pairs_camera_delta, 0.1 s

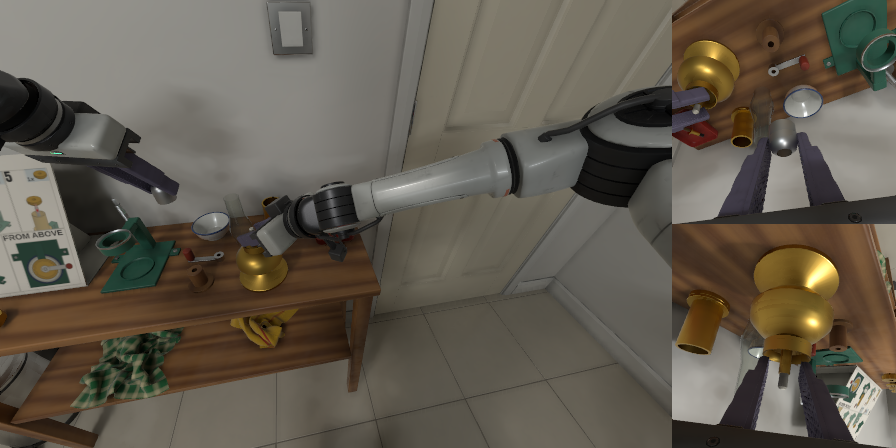R -179 21 523, -70 17 69, -51 56 -66, 36. L -318 -68 441, 7 26 96, -99 -8 9, 32. Camera 482, 0 -76 -65

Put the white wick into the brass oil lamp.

R: position x=+5 y=+1 z=-3 rotation rx=+0.0 ry=+0.0 rz=+0.1 | L: position x=+4 y=+1 z=+1 rotation rx=-0.1 ry=+0.0 rz=-0.1 grip=-12
